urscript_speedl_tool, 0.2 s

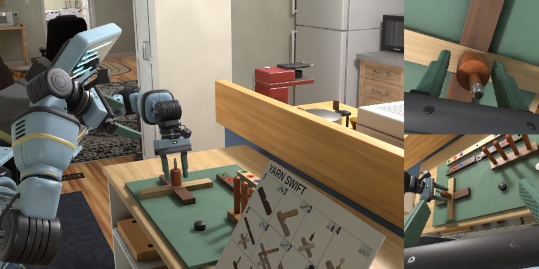R -187 316 1231, 64 50 59, 43 41 -81, 110. L -102 614 1652, 10 96 -25, -90 -2 -43, 52. Base. Camera 682, -1 28 96, 100 3 0

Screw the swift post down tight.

speedl(in_tool([0.000, 0.000, 0.000, 0.00, 0.00, 0.00]), a=5) # right
rq_move(0) # right
speedl(in_tool([-0.002, -0.003, -0.024, 0.20, -0.82, -1.45]), a=5) # left
rq_move(135) # left
set_base([0.000, 0.000, 0.00])
